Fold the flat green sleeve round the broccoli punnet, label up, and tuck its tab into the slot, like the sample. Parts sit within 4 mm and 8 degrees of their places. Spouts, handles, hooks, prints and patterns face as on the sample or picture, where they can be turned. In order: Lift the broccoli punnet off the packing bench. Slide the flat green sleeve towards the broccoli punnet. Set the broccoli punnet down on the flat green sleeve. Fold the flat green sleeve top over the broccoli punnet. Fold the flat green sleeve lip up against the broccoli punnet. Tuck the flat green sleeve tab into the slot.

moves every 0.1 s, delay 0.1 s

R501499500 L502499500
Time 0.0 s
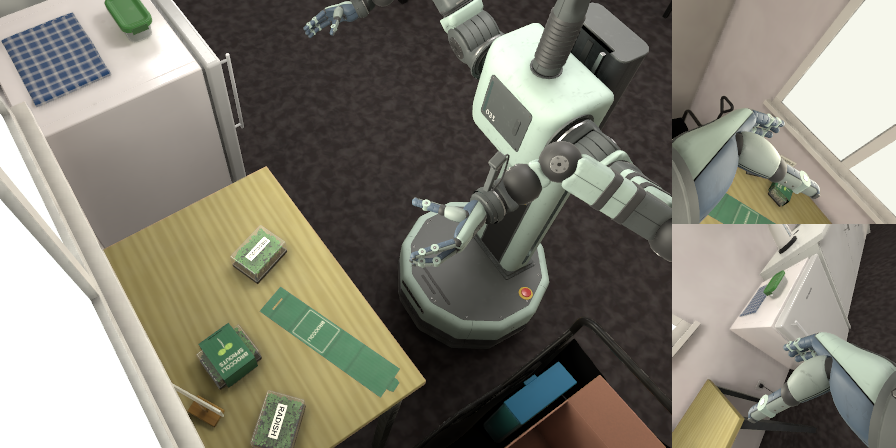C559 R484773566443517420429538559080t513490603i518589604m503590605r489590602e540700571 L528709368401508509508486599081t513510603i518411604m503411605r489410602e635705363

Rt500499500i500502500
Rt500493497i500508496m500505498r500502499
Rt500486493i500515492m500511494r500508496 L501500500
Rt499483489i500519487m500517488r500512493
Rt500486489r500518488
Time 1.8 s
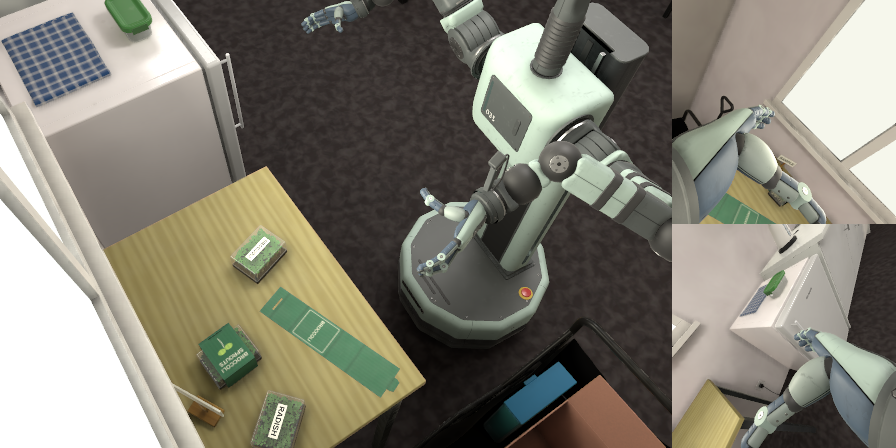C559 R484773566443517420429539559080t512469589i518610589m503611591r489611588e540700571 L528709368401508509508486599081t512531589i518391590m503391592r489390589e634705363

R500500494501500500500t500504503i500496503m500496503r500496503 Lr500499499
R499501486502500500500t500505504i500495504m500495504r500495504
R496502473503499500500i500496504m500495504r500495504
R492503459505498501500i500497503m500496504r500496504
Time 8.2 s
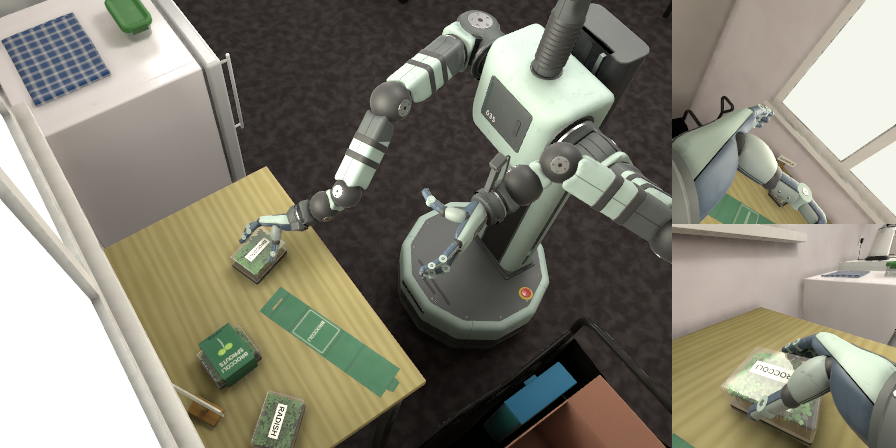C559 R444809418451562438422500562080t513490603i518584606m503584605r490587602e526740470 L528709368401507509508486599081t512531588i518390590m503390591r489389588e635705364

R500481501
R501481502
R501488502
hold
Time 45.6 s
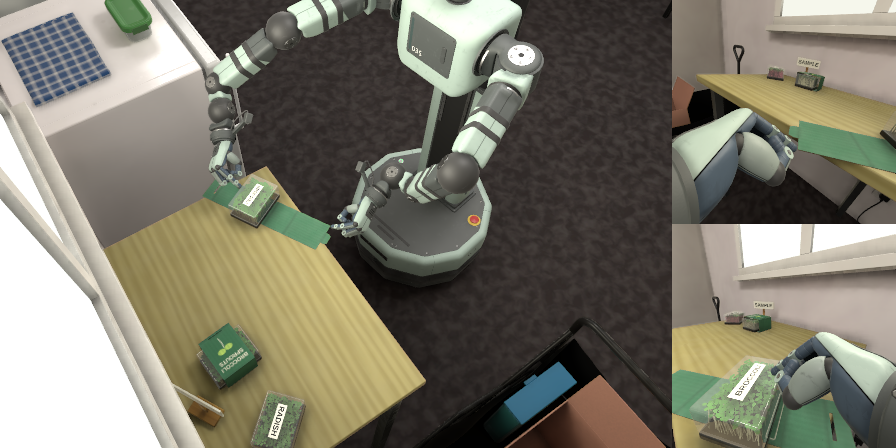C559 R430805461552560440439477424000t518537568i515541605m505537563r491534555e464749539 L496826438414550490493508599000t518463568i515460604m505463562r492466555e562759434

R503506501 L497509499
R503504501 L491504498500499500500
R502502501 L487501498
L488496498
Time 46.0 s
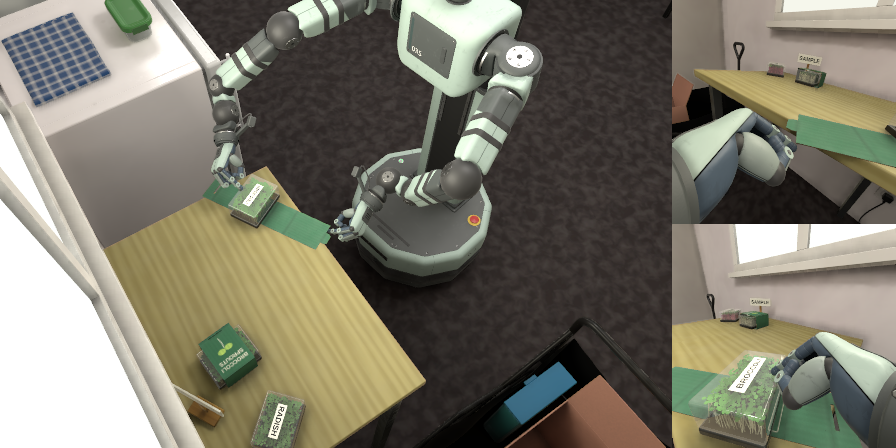C559 R431807461551560439438477425000t518537568i515541605m505537563r491534555e464749538 L492829437414550489492508599000t518463568i515460604m505463562r492466555e566765434

Ri500499500 L493483499
L495472500500502500500
L490468501500506499500
Ri499499500 L484468502500509498500
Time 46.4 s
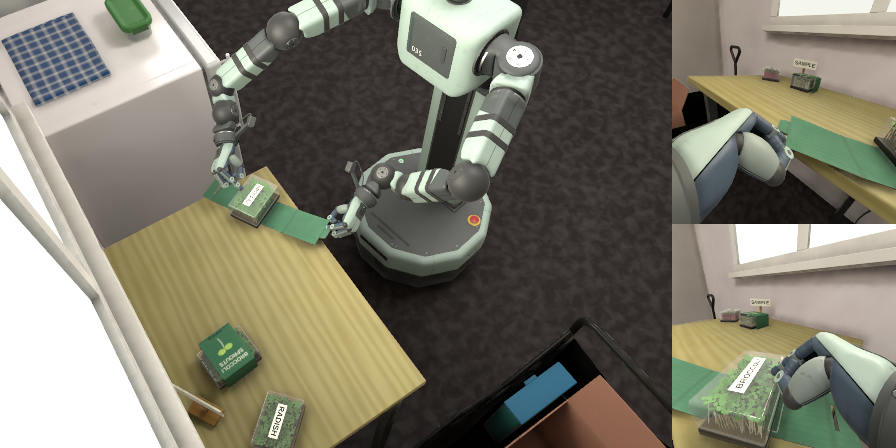C559 R431807461551560439438477425000t518537568i515541605m505537563r491534555e464749538 L487819437414551493496508600000t518463568i515460604m505463562r492466555e571761430

L479471502500511498500
L477475501500511498500
L480481501500510498500
L484487502500507498500i499497501
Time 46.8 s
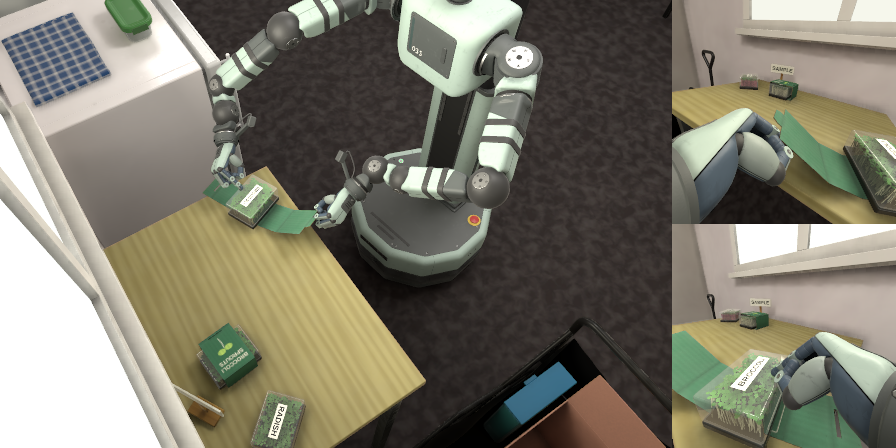C559 R431807461551560439438477425000t518537568i515539604m505537563r491534555e464749538 L478808438416553506512508599000t518463568i515460604m505463562r492466555e580763427

L492494502500504498500i499500500
Ri499501500 L498498501
Li500501500e501504501
hold
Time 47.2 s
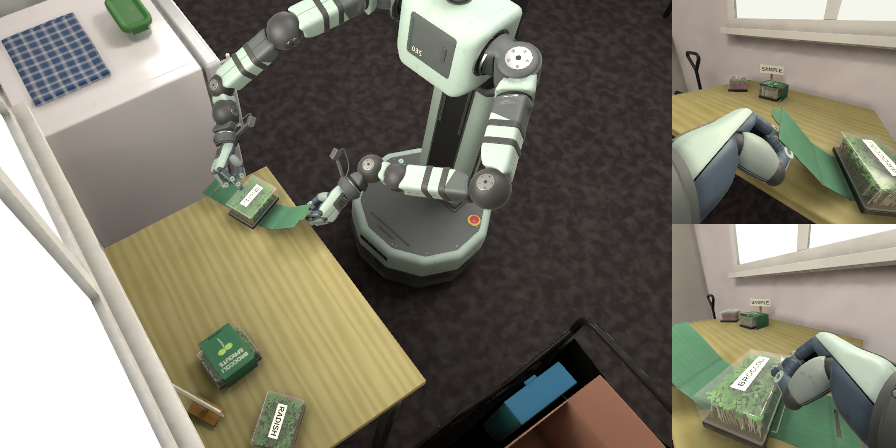C559 R431807461551560439438477425000t518537568i515539604m505537563r491534555e464749538 L475807438417555509516507599000t518463568i514459605m505463562r492466555e580764427

Ri499502501
hold
L499498501499500501500
L495495501497502501500t499500499
L491492500493504500500
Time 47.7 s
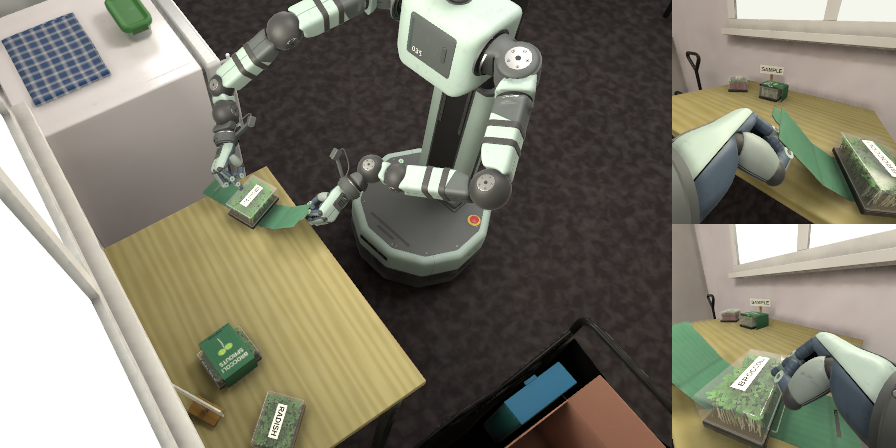C559 R431807461551560439438477425000t518537568i514540604m505537563r491534555e464749538 L475807438417554509516508598000t518463568i514459605m505463562r492466555e579763427

L485488499490507500500
L481485500488508501500
L480484503487508501500t501500500
L479486508487507501500
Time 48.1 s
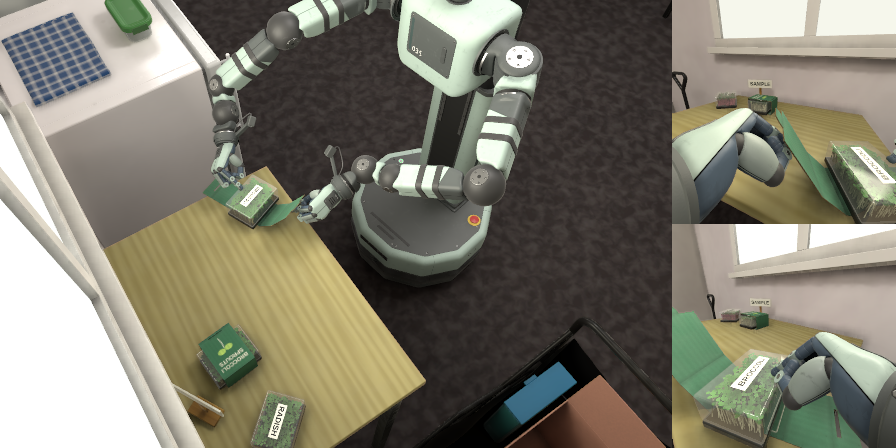C559 R431807461551560439438477425000t518537568i514540604m505537563r491534555e464749538 L468801438417555509526524594000t517463567i514460605m505463562r492466555e573758428

Ri499502500 L477487512487506500500
L477489515486504500500
Ri499503501 L477493516486504500500
Ri499502501 L478496516487505500500e474499515
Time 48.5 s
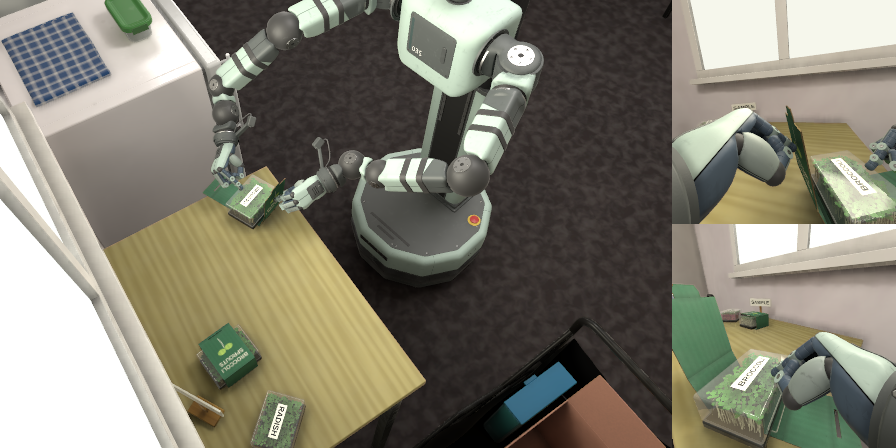C559 R431807461551560439438477425000t518537568i515539604m505537563r491534555e464749538 L458797443418556504533542584000t518463567i514460605m505463562r492466555e562754433

Ri499504501 L480498515488505499500
Ri499503500 L483501512488505498500
Ri499502500 L487502509487505499500
Ri499505501 L490504508488505499500
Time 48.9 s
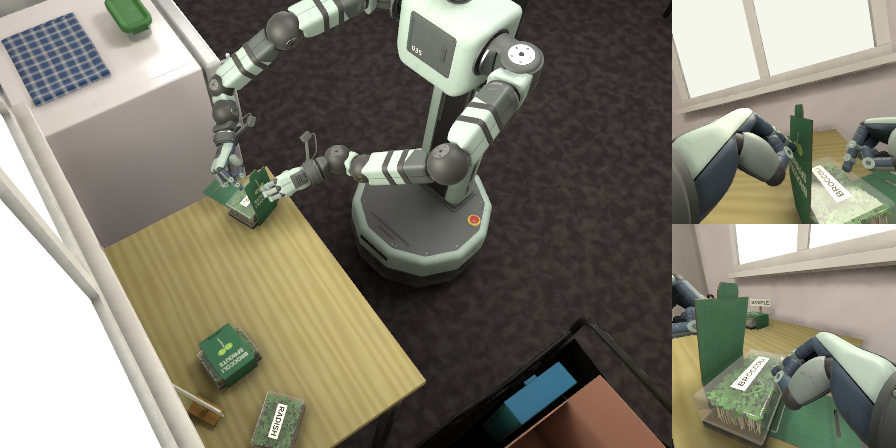C559 R431807461551560439438477425000t518537568i514541604m505537563r491534555e464749538 L449796449419558500540556572000t518463567i514460605m505463562r492466555e554752439

Ri499501501 L492505507489505498500
L494505505489505498500
L496505504491504499500
L496506503493503499500i500501500
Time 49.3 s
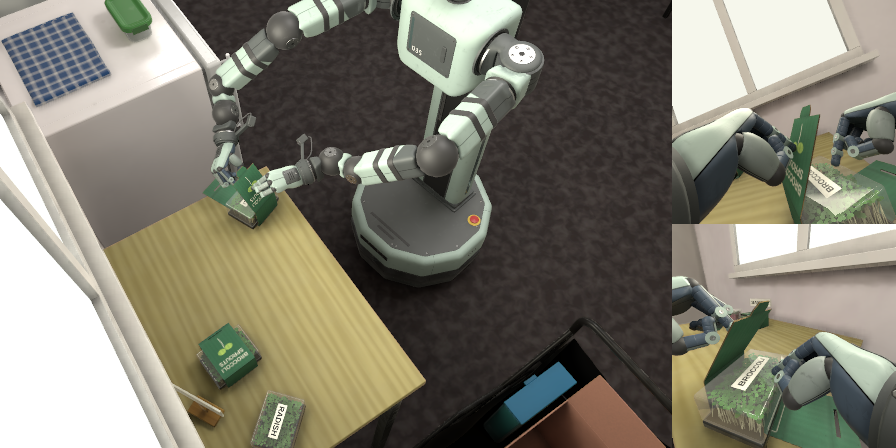C559 R431807461551560439438477425000t518537568i514541605m505537563r491534555e464749538 L445799451420560496547567558000t518463567i514459605m505463562r492466555e549751442

Ri499500500 L497506502494503498500
L499505502495503498500
L500502501
hold
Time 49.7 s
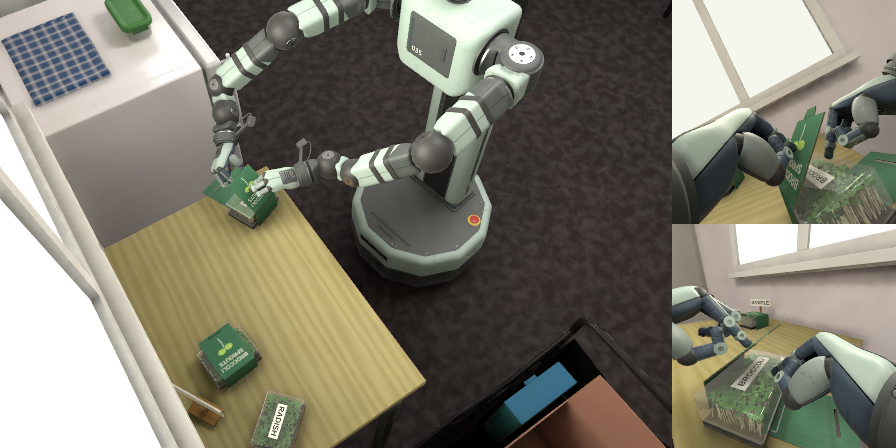C559 R431807461551560439438477425000t518537568i514540605m505537563r491534555e464749538 L444801452421561494551570550000t518463567i514460605m505463562r492466555e548751444

hold
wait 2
L501500500
L501500499
hold
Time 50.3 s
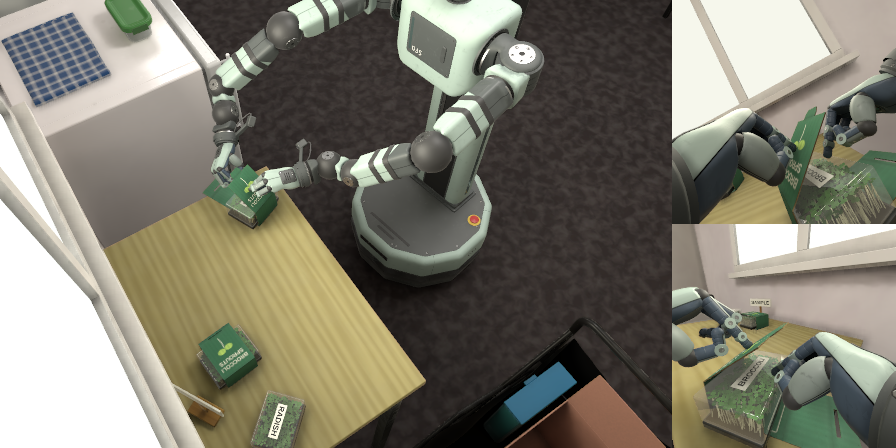C559 R431807461551560439438477425000t518537568i514540605m505537563r491534555e464749538 L444801452421561494551570550000t518463567i514460605m505463562r492466555e548751444

hold
R502499500 L501501500i500501500
R501498501500501501500 L500502501499500500500
R497497503500504501500 L500503502499500499500
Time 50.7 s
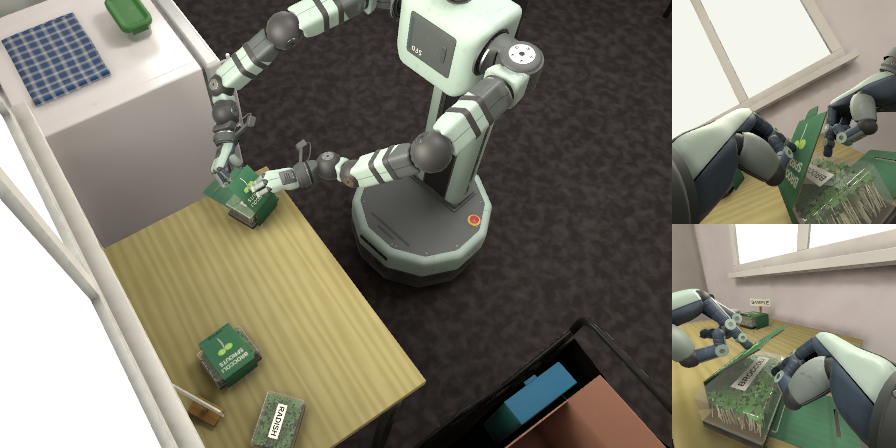C559 R430807461551560438437476426000t518537568i514541605m505537563r491534555e464748538 L443802452421561494551570550000t518463567i515460604m505463562r492466555e547752444

R493496506500506500500i499500500 L499504502499500498500
R490495508499505499500i500499500 L499504502499500498500
R488495510499504499500 L499505502498500498500
R486497511499502499500 L499506502497500496500
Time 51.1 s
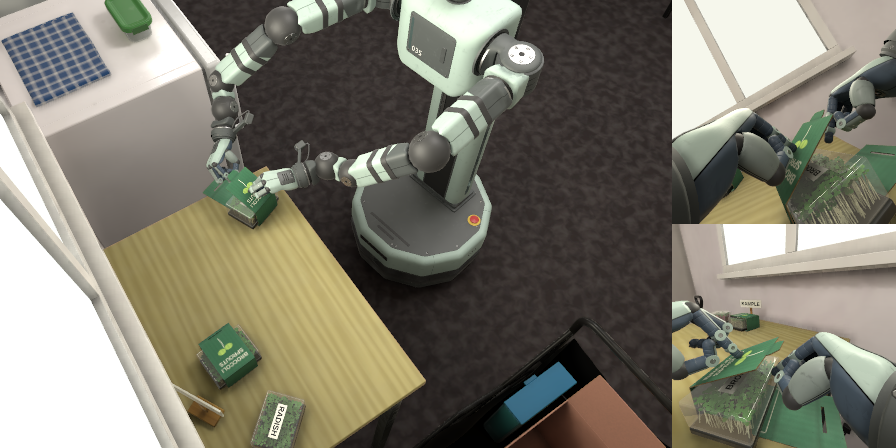C559 R425806464546559434432476431000t518537568i514540605m505537563r491534555e463745540 L442804453423564493553570548000t518463567i515461604m505463562r492466555e547753445

R486497510498500499500 L500506501496500495500i500499500
R491497507 L500506501496500494500
R496497505 L500506501496500493500
L500506501496500493500i500499500
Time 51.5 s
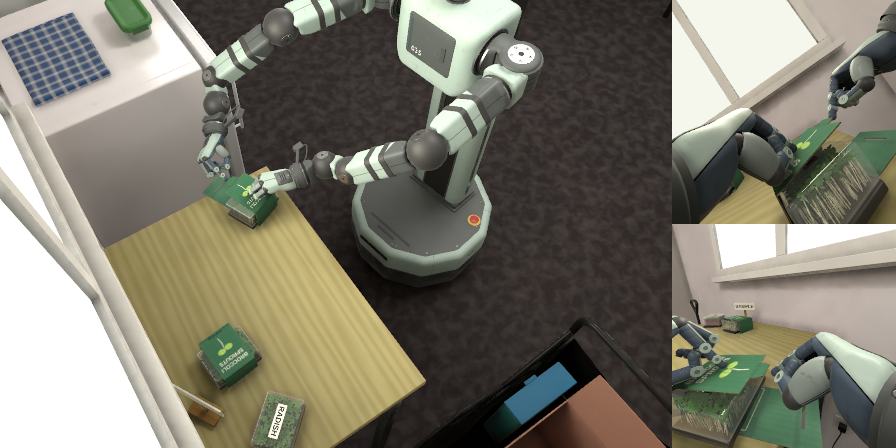C559 R420805468547558433432476431000t518537568i514540604m505537563r491534555e461751544 L442808453429570489559567544000t518463567i515461604m505463562r492466555e546752446

R502498501 L500506501496499494500
L501504501497499496500
R502499500 L502503500499500498500
hold
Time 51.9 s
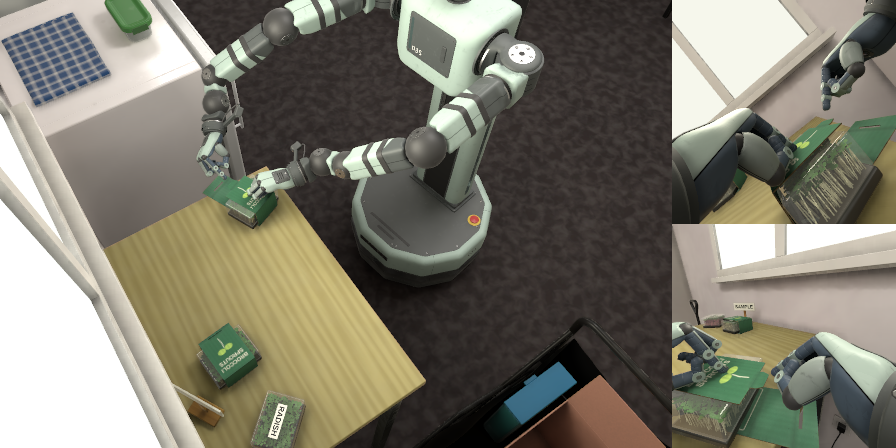C559 R420805468547558433432476431000t518537568i514540604m505537563r491534555e461751545 L442809453433573485563566542000t518463567i515461604m505463562r492466555e545752447

hold
Li499499500
hold
R503499500
R504499499 Li500498500
hold
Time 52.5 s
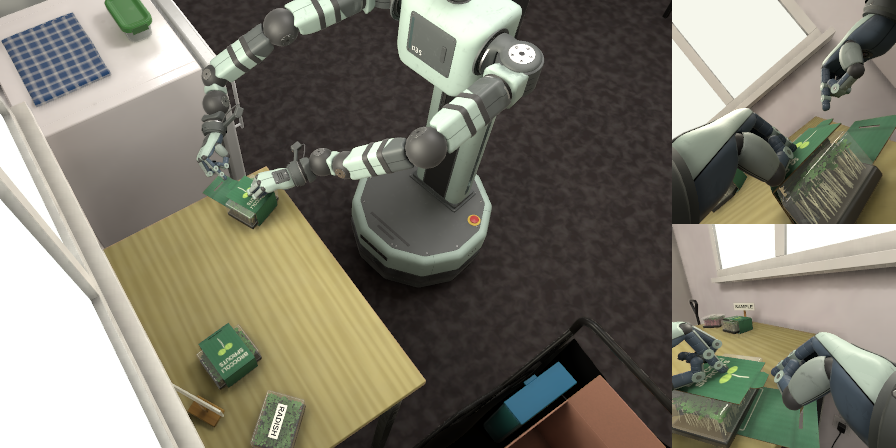C559 R420805468547558433432476431000t518537568i514540604m505537563r491534555e461751544 L442809453434573485563565542000t518463567i515461604m505463562r492466555e545752447

hold
hold
R509503491499495499500 L501503500i499498500
R510505491499493499500
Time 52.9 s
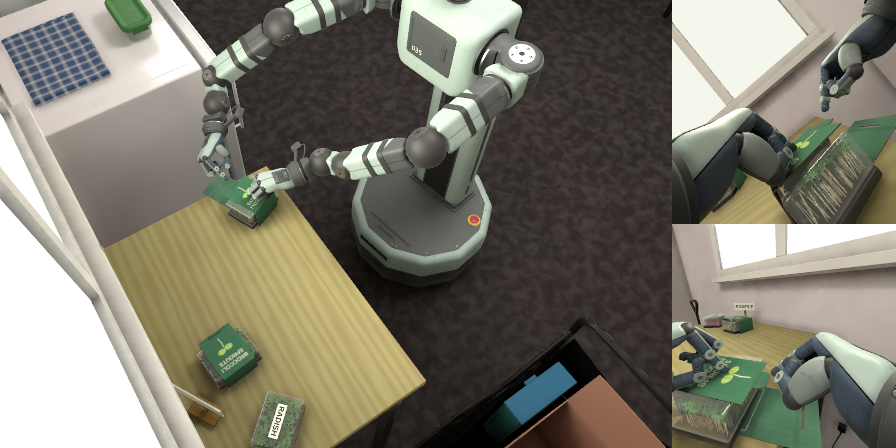C559 R421805467548558433432476431000t518537568i514540604m505537563r491534555e462756545 L442809453434573485563565542000t518463567i515460604m505463562r492466555e545752447

R506506499 Li499498500
R504504501 Li499497500
R506504499
R505505499
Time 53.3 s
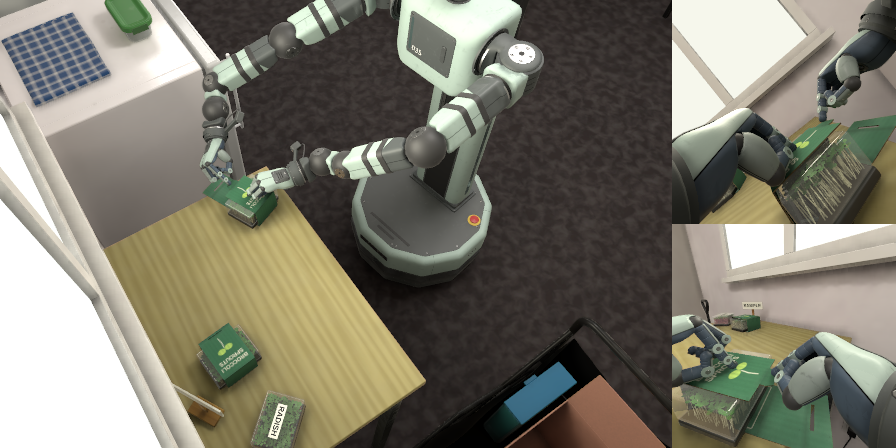C559 R423808465551557436436476427000t518537568i514540605m505537563r491534555e464766547 L441809453434573485563565542000t518463567i514460604m505463562r492466555e545752447

R504505499499499500500 Li499497500
R504505499498499499500
R505505499 Li499497500
R506504498498500498500
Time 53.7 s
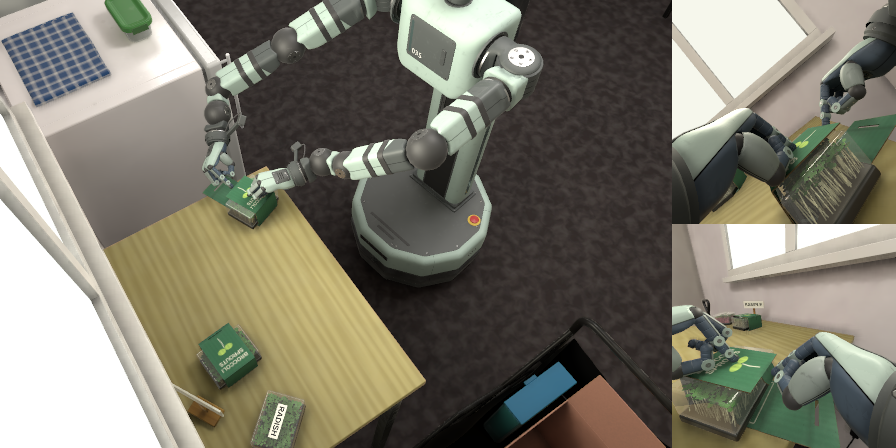C559 R424810465552556435436475427000t518537568i515540604m505537563r491534555e465770548 L442809453434573485563565542000t518463567i514459605m505463562r492466555e545753446

R507504498498500498500i500501500e505503501 L501503500i499497500
R507502498498499498500e504500501 Li499496500
R509501497i500499500 Li499496500
R508502497498500499500i500501500
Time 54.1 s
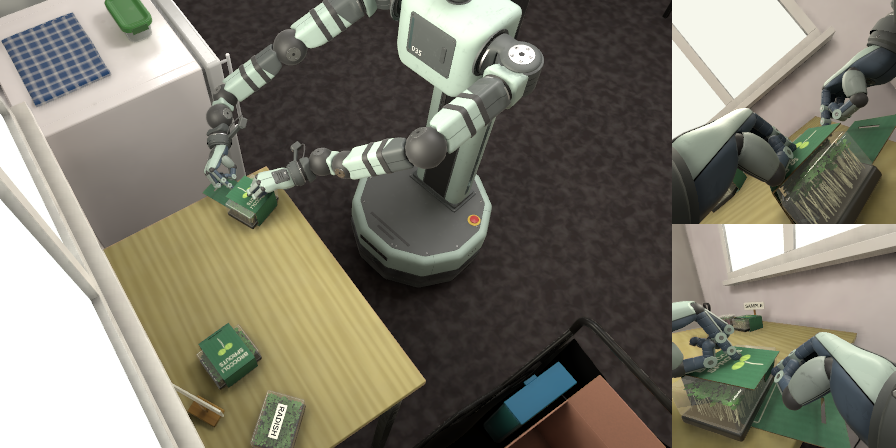C559 R425813464554553434435475428000t518537568i514540604m505537563r491534555e466771548 L442809453434573485563565542000t518463567i514459605m505463562r492466555e545752447

R506499496i500500501 Li499496500
Ri500499500e497495500 Li499496500
R497497505501501500500 Li499495500
R489497511502502501500i500501500
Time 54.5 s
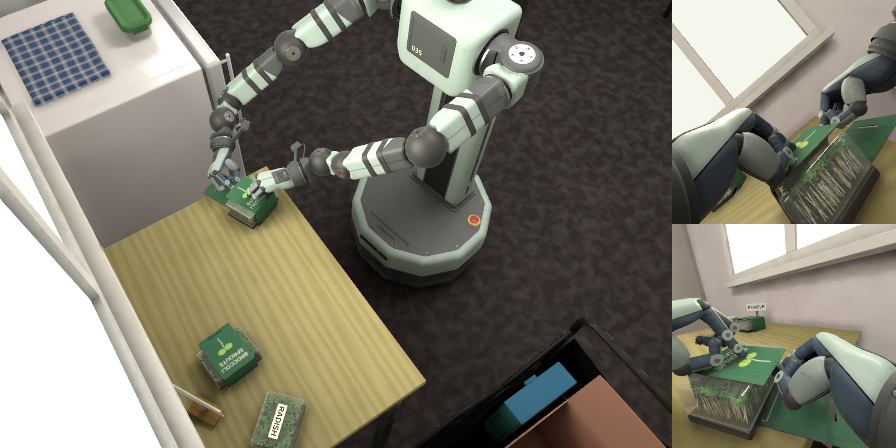C559 R426813463554551433435475428000t518537568i515540604m505537563r491534555e465769548 L442809454434573485563565542000t518463567i514459605m505463562r492466555e545752447

R488498513502504502500
R492501515502507501500
R493502517501509501500i500501501
R492503519501510501500 Li499495500
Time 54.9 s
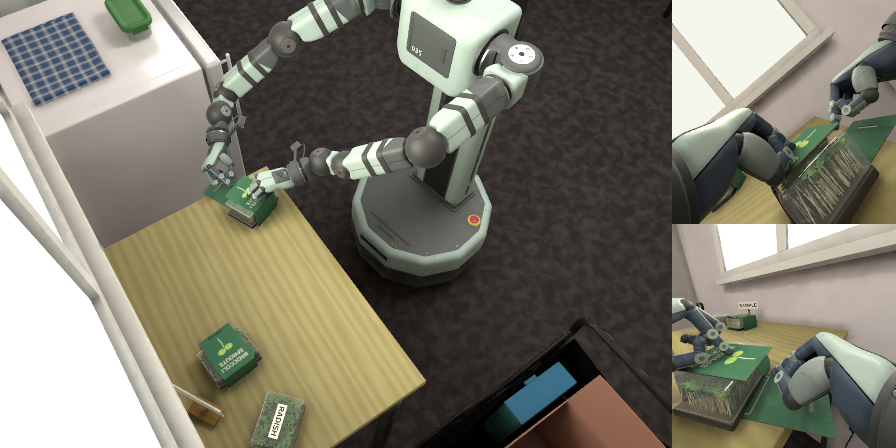C559 R421813469548554430430476433000t518537568i515538604m505537563r491534555e460760552 L441809454434573486563565542000t518463567i514458605m505463562r492466555e545752447

R491504523502513501500 Li499495500
R488506527503516501500 Li499495500
R488507529504517501500
R489509527503516501500 Li499496500
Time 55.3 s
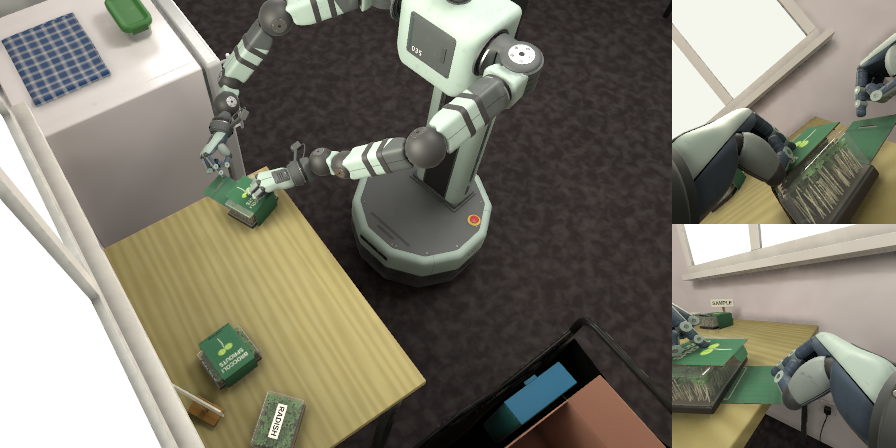C559 R415816480531556423417476449000t518537568i515540604m505537563r491534555e457748557 L442809454434573486563565542000t518463567i514458605m505463562r492466555e545752447

R492517519502511501500 Li499496500
R497524509501505501500 Li499496500
R502520497 Li499496500
R506510486 Li499496500
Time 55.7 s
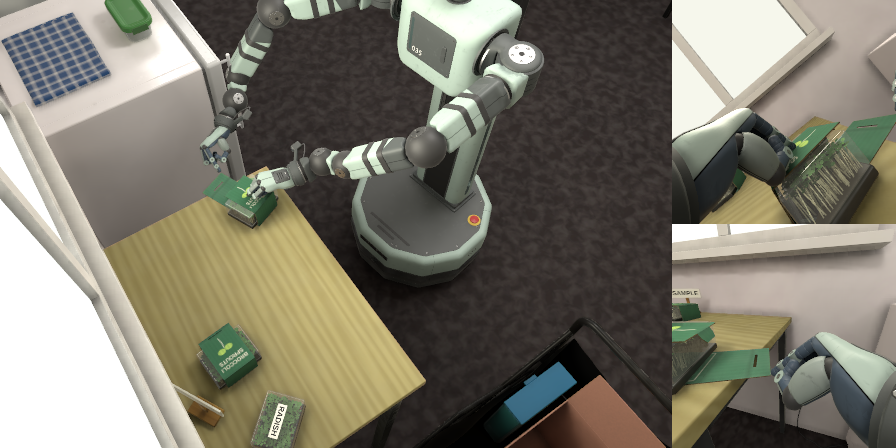C559 R412824487520559421411476460000t518537568i515540604m505537563r491534555e457753558 L441809454434573486563565542000t518463567i514458605m505463562r492466555e545752447

R507496484 Li499496500
R507484487500500501500 Li499496500
R506477490500497505500 Li499496500
R504474492500493510500 Li499496500
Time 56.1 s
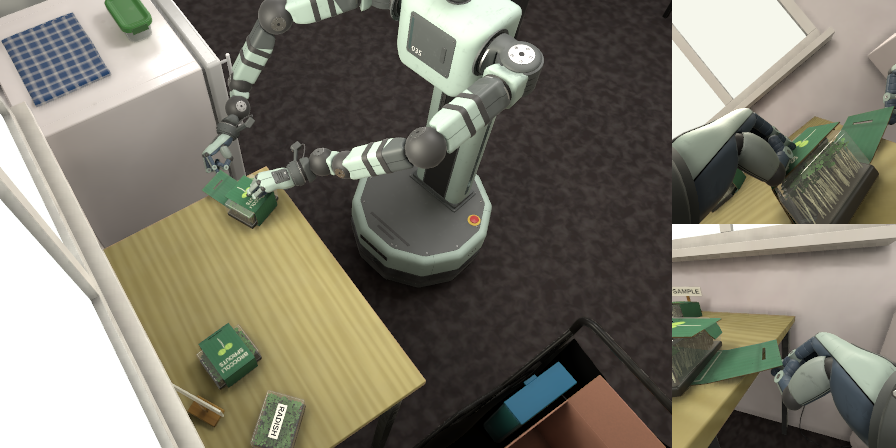C559 R414821481519559421412475460000t518537568i515540604m505537563r491534555e457748555 L441809454434573486563565542000t518463567i514458605m505463562r492466555e545752447

R504474490500490514500 Li499496500
R506476487500489515500i499500500 Li499496500
R508478485500489515500 Li499496500
R510480484500488515500 Li499496500
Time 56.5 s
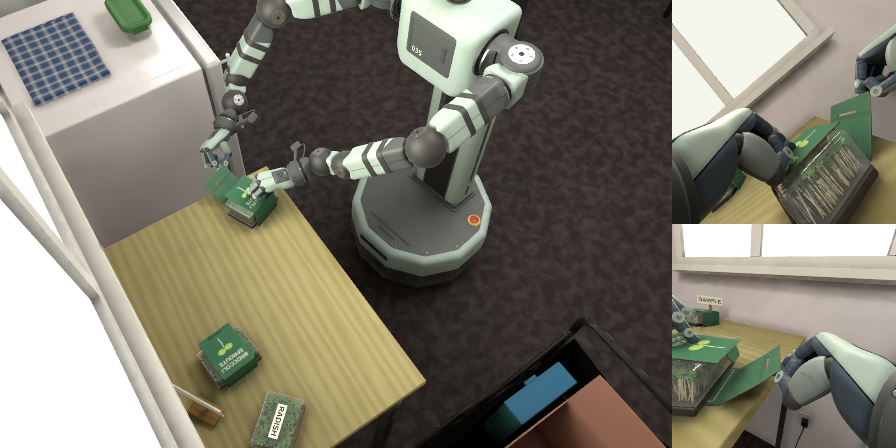C559 R416811476518563424426458448000t518537568i514540604m505537563r491534555e458743552 L441809454434573486563565542000t518463567i514458605m505463562r492466555e545752447

R512484483500488515500 Li499496500
R514486483500489514500 Li499496500
R513489485500490512500 Li499496500
R512493488500491510500 Li499496500
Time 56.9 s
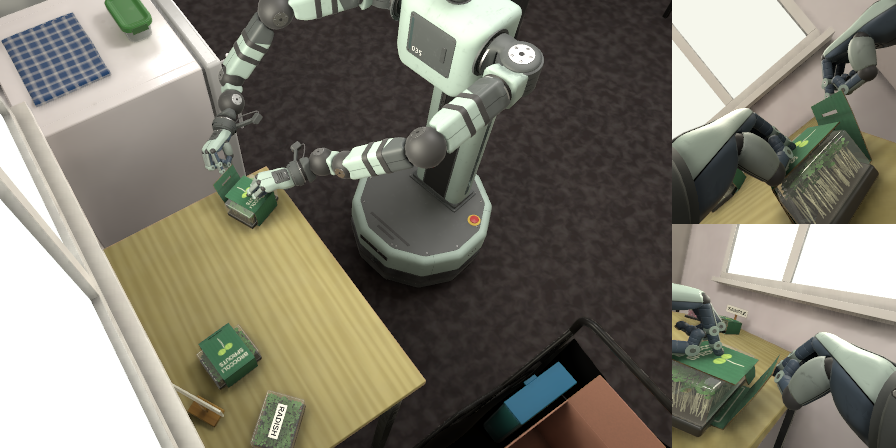C559 R421804469516567428446444436000t518537568i515540604m505537563r491534555e459741547 L441809454434573486563565542000t518463567i514458605m505463562r492466555e545752447

R511496491500491508500 Li499496500
R511497492500491507500 Li499496500
R511498493500490507500i500501500 Li499496500
R511498493500490508500 Li499496500
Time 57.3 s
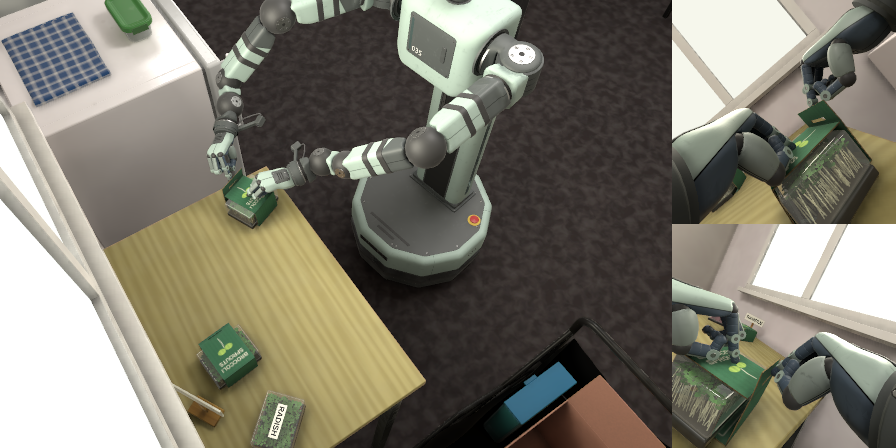C559 R425803465518570430463439430000t518537568i515539604m505537563r491534555e460744545 L442809454434573485563565542000t518463567i514458605m505463562r492466555e545752447

R511500493500492509500i499500500 Li499495500
R511502494500493510500i500501500 Li499495500
R510504495500495509500 Li499495500
R508505496500496507500i500499500 Li499495500
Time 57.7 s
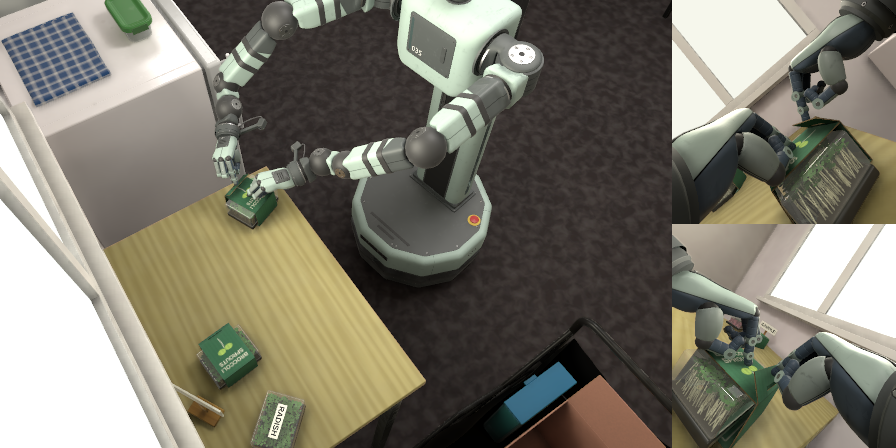C559 R429803462516572433481435426000t518537568i514540604m505537563r491534555e461746542 L442809453434573485563565542000t518463567i514458605m505463562r492466555e545752447

R505505498500498504500i500501500 Li499495500
R501505500i499500500 Li499495500
R496503502 Li499495500
R493503505i499502500
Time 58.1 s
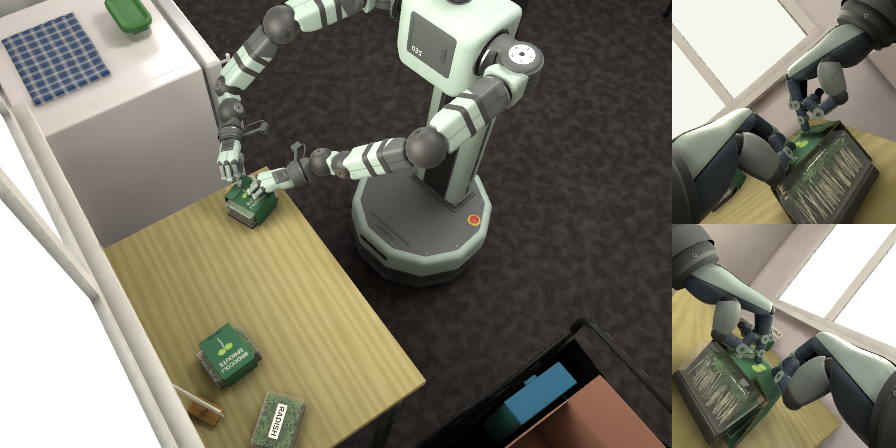C559 R430805461514573433486435426000t518537568i515539604m505537563r491534555e462749542 L442809454434573486563565542000t518463567i514457605m505463562r492466555e545752447

R491503507 Li499496500
R491502506 Li499496500
R493503505 Li499496500
R493503506500500499500i499503501 Li499496500
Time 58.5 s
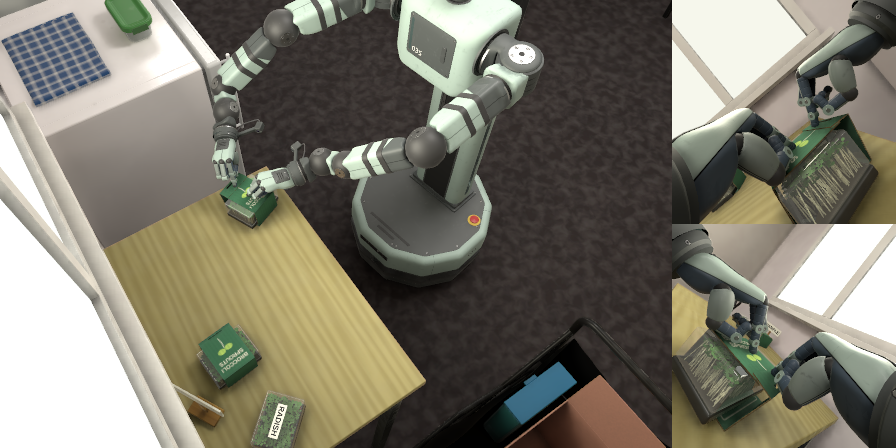C559 R426807464514573433486435426000t518537568i515539604m505537563r491534555e461754545 L441809454434573486563565542000t518463567i514457605m505463562r492466555e545752447

R492497506500502496500 Li499496500
R491492507500504493500i499503501 Li499496500
R488490509500506490500 L502501498i499496500
R484493511500506488500 L503499497501500501500i499496500
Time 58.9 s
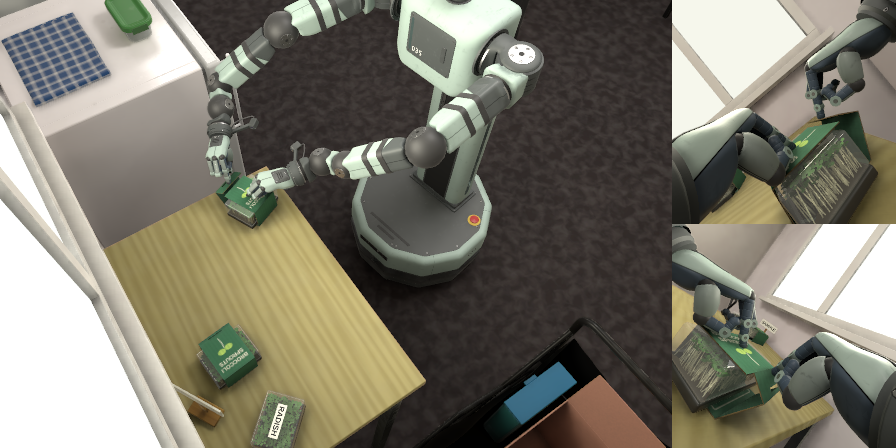C559 R421805467517572432478436427000t518537568i514542605m505537563r491534555e460755548 L441809454434573486563565542000t518463567i514457605m505463562r492466555e545752447

R485500509501506488500i500499500 L502498497501500502500i499497500
R489508508501506489500 L502497498501500502500
R493511506501505489500i500498500e511538507 L503496499502500502500i499496500
R497517505501506487500e511533505 L504494499502500503500i499496500e503504497
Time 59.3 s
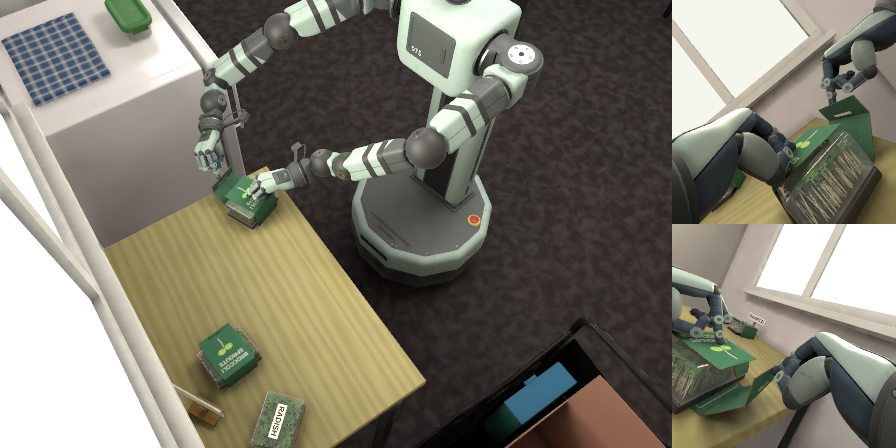C559 R415807471524569431461442429000t518537568i514541605m505537563r491534555e462767552 L442808453432572487562566543000t518463567i514458605m505463562r492466555e546751446

R503522502502507486500e508519501 L504494499503500504500i499496500
R512516493502506484500e499496498 L504494498504500505500i499496500
R517508490501506484500e491476499 L504493498504500506500i500498500
R515499493502506486500e489469498 L505494498504500507500i500501500
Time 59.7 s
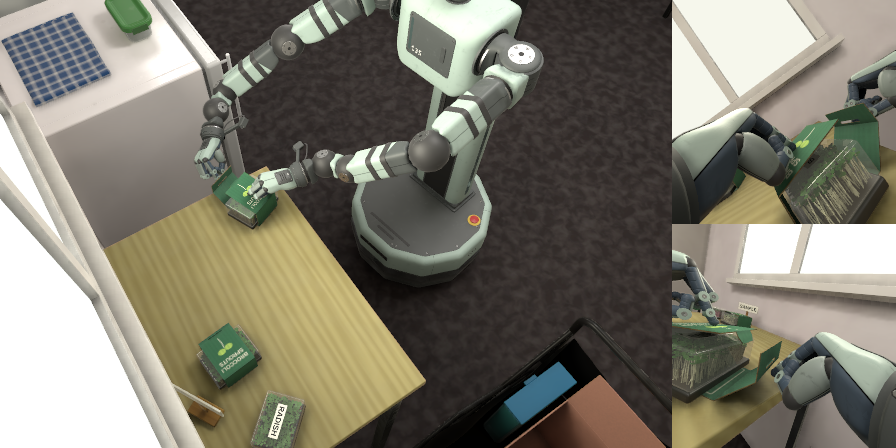C559 R416815470533563430442455432000t518537568i515539604m505537563r491534555e462765552 L443806452428568490558567546000t518463567i514458605m505463562r492466555e547752444

R512494496503505487500 L505494498503500507500i500502500
R510491497503504489500 L504495499503500505500
R509491497503503491500 L502496500502500504500
R508492496502502493500 L502497500i500501500
